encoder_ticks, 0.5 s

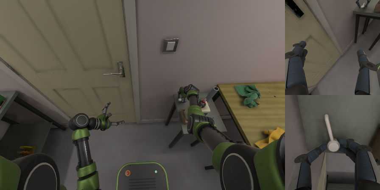R joints 17 32 43 27 -41 138, 676 -368 23, 0 0 -100, -98 -18 0, 28, tips 0 -22 144, 12 23 145, -12 23 145. L joints 16 -16 126 49 -107 13, 457 158 233, 73 -41 -54, -66 -62 -43, 126, tips 0 75 145, 12 -74 147, -12 -74 147. Torso joints 614. Base. Camera 106 -4 929, 57 -2 -82, -4 -100 0
2241,2408,2534,2354,1586,3613,28,0,-22,144,12,23,145,-12,23,145,2227,1867,3479,2605,831,2197,126,0,75,145,12,-74,147,-12,-74,147,614,0,0,2048

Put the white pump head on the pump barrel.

2241,2414,2511,2364,1602,3599,35,0,-27,145,12,25,146,-12,25,146,2227,1867,3479,2605,831,2197,126,0,75,145,12,-74,147,-12,-74,147,614,0,0,2048
